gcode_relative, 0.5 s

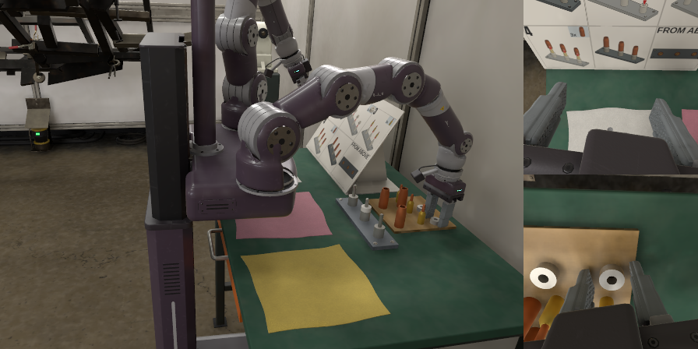R 564 -60 844, -1 0 -100, 25 -97 -1, 42. L 295 367 1076, 47 3 -88, -12 -99 -9, 94. Base. Camera -97 -981 1414, 17 90 -41, 99 -16 4

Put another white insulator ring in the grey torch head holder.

T1 G91 G1 X-0.4 Y0.3 Z-1.0 A0.0 B0.0 C0.0 S37.6
